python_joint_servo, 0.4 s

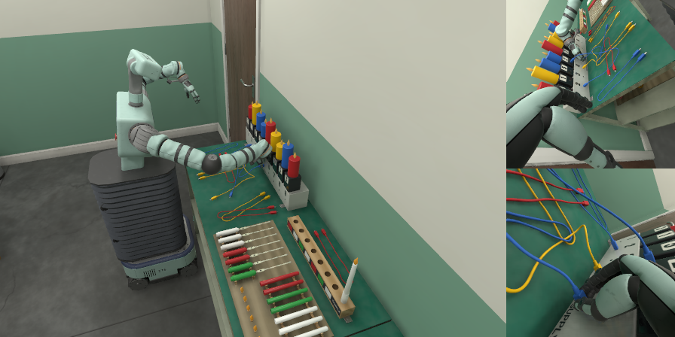R joints 70 51 -55 63 130 -73 -66, 635 -213 48, 28 2 -96, -8 100 0, 6, tips 15 29 104, 18 48 106, 7 48 105. L joints 0 85 34 129 132 -86 -3, 381 323 234, 18 9 -98, -45 89 0, 81, tips 13 10 104, 20 -86 105, 5 -88 105. Torso joints 189. Base. Camera 144 -1525 1076, 26 76 -60, 95 -32 0
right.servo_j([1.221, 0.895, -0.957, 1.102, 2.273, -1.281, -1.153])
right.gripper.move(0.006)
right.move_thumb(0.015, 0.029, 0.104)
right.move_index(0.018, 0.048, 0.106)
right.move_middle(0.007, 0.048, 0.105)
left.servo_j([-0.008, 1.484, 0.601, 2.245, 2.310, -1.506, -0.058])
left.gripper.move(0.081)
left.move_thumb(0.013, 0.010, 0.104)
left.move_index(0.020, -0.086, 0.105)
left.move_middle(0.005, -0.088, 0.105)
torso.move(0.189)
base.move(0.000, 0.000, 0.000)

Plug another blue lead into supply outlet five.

right.servo_j([1.221, 0.904, -0.957, 1.122, 2.271, -1.277, -1.141])
right.gripper.move(0.009)
right.move_thumb(0.015, 0.028, 0.104)
right.move_index(0.018, 0.050, 0.106)
right.move_middle(0.008, 0.049, 0.105)
left.servo_j([0.217, 1.691, 0.199, 2.394, 1.917, -1.116, 0.275])
left.gripper.move(0.052)
left.move_thumb(0.013, -0.004, 0.105)
left.move_index(0.020, -0.066, 0.106)
left.move_middle(0.005, -0.068, 0.105)
